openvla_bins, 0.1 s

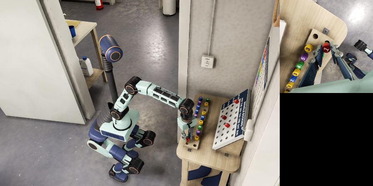R 296 278 1503, 15 73 66, -91 36 -19, 24. Base. Camera 2115, -10 -73 -68

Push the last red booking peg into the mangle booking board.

131 123 123 122 138 118 1 128 128 128
